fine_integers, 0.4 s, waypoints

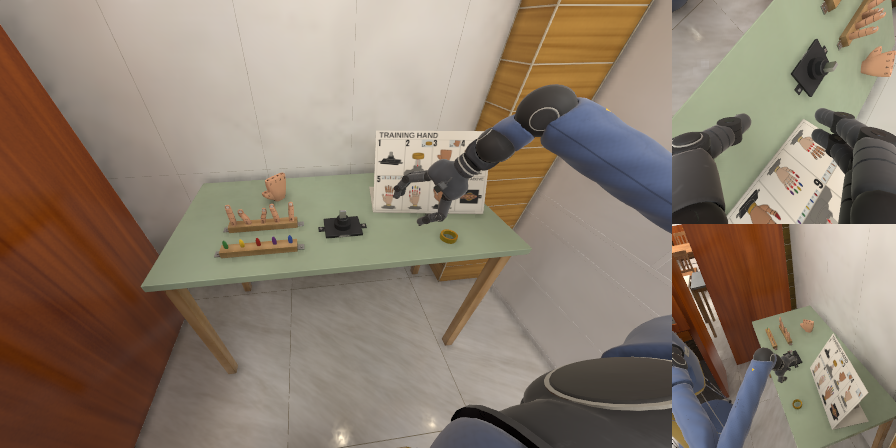R 630 -441 139, 43 36 -83, 76 35 55, 83, tips 0 -56 177, 15 50 178, -15 50 178. Base. Head -18 39. Camera 134 -35 561, 73 -24 -64, -32 -95 0
62994,-44080,13905,14718,24184,8233,8316,0,-5559,17670,1517,5007,17801,-1517,5007,17801,0,0,0,-3225,6854

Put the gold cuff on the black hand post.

60505,-52562,10848,10520,25076,2793,6544,0,-4216,17571,1517,4060,17752,-1517,4061,17753,-1,-6,1,-3203,6849
